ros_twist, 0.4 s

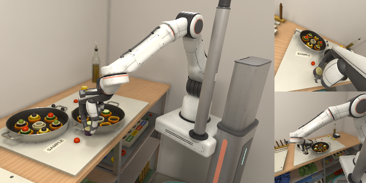R 209 579 111, 0 2 -100, 99 -10 0, 19, tips 21 38 176, 21 94 178, 9 64 89, -14 60 80, -31 59 72. Base. Camera -501 1053 599, 65 -68 -35, -70 -71 8

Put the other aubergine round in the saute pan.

twist: {linear: {x: 0.106, y: -0.214, z: 0.002}, angular: {x: -0.01, y: 0.01, z: -0.29}}
gripper: {position: 0.004}
thumb: {thumb_x: 0.000, thumb_y: 0.000, thumb_z: 0.000}
index: {index_x: 0.000, index_y: 0.000, index_z: 0.000}
middle: {middle_x: 0.000, middle_y: 0.000, middle_z: 0.000}
ring: {ring_x: 0.000, ring_y: 0.003, ring_z: -0.002}
little: {little_x: 0.000, little_y: 0.000, little_z: 0.000}
cmd_vel: {linear: {x: 0.000, y: 0.000}, angular: {z: 0.000}}
